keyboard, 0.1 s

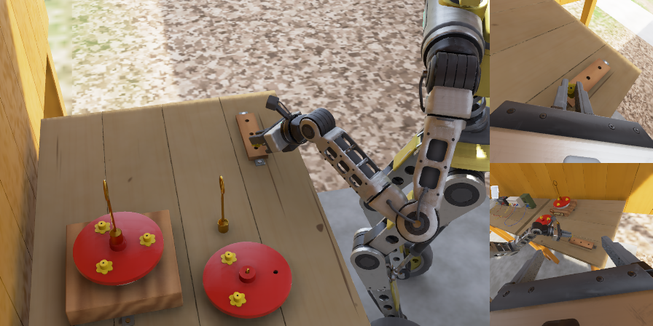R 211 666 1350, -60 47 -65, -72 4 69, 110. L 35 954 1093, -60 61 51, 65 0 76, 14. Base. Camera 1022, 0 69 72, 100 0 0

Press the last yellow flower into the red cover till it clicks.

L> d1 r2 s21 q3 x14
